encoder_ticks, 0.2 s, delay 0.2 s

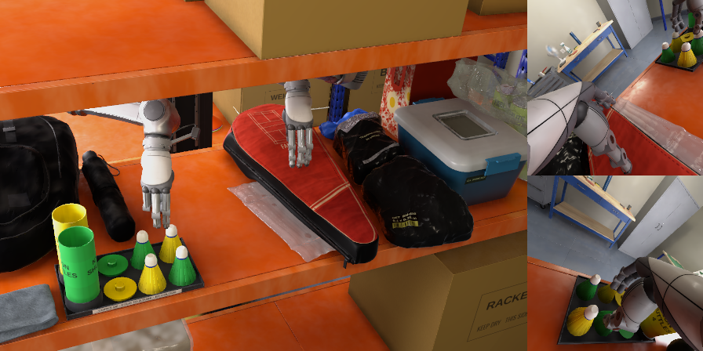R joints 60 74 -59 105 48 -77 80, 716 -441 137, 6 -4 -100, 86 -51 7, 50, tips 13 18 134, 26 84 136, 7 84 135, -11 44 71. L joints 75 26 -53 100 50 -89 56, 679 -63 187, 0 0 -100, -92 40 0, 104, tips 9 10 133, 25 -112 135, 6 -113 135, -11 -113 131. Torso joints 691. Base. Camera 1847 -938 1064, -69 47 -55, 53 84 5
2730,2890,1374,3238,2591,1176,2953,50,13,18,134,26,84,136,7,84,135,-11,44,71,2906,2345,1442,3191,2617,1041,2683,104,9,10,133,25,-112,135,6,-113,135,-11,-113,131,691,0,0,2048

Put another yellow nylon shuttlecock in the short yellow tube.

2717,2871,1368,3257,2565,1164,2984,50,13,18,134,26,84,136,7,84,135,-11,44,71,2905,2345,1442,3191,2616,1041,2684,104,9,10,133,25,-112,135,6,-113,135,-11,-113,131,692,0,0,2048
